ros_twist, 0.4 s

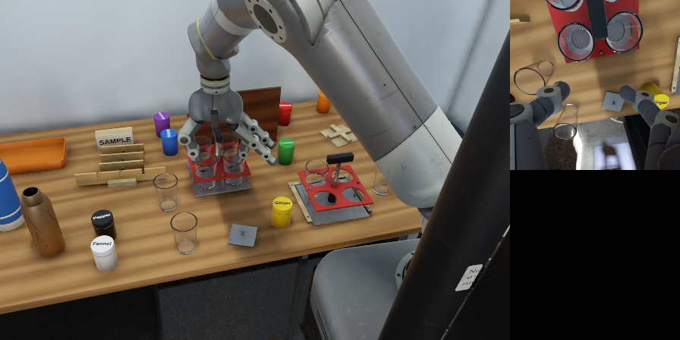R 528 278 148, 0 -1 -100, -17 -98 1, 68, tips 0 -47 176, 30 124 157, 0 45 178, -30 125 157. Base. Camera -257 376 761, 75 -18 -64, -20 -98 4

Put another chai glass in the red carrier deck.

twist: {linear: {x: 0.006, y: 0.217, z: -0.005}, angular: {x: 0.02, y: -0.01, z: -0.63}}
gripper: {position: 0.069}
thumb: {thumb_x: 0.000, thumb_y: 0.000, thumb_z: 0.000}
index: {index_x: 0.000, index_y: 0.000, index_z: 0.000}
middle: {middle_x: 0.000, middle_y: 0.000, middle_z: 0.000}
ring: {ring_x: 0.000, ring_y: 0.000, ring_z: 0.000}
cmd_vel: {linear: {x: 0.000, y: 0.000}, angular: {z: 0.000}}
